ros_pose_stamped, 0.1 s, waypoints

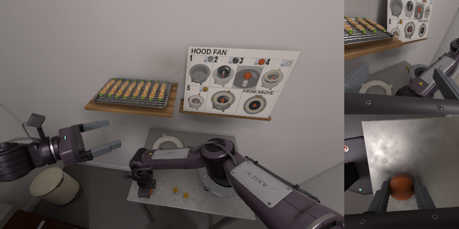R 358 125 16, -1 0 -100, 100 -7 -1, 39. L 393 196 446, 56 -80 -22, -79 -60 14, 110. Base. Head 0 44. Camera 137 4 776, 72 0 -70, 0 -100 0
right_pose: {position: {x: 0.3584, y: 0.1247, z: 0.0157}, orientation: {x: -0.732, y: -0.682, z: 0.002, w: 0.002}}
right_gripper: {position: 0.0392}
left_pose: {position: {x: 0.3932, y: 0.1958, z: 0.4464}, orientation: {x: 0.719, y: -0.306, z: 0.532, w: 0.327}}
left_gripper: {position: 0.1100}
base: {forward: 0.0000, left: 0.0000, turn_left: 0.000}
head: {pan: 0.005, tilt: 0.768}

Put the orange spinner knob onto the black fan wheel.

right_pose: {position: {x: 0.3581, y: 0.1242, z: 0.0158}, orientation: {x: -0.734, y: -0.680, z: 0.003, w: 0.000}}
right_gripper: {position: 0.0002}
left_pose: {position: {x: 0.3931, y: 0.1952, z: 0.4465}, orientation: {x: 0.719, y: -0.307, z: 0.532, w: 0.326}}
base: {forward: 0.0002, left: -0.0004, turn_left: 0.001}
head: {pan: 0.005, tilt: 0.772}
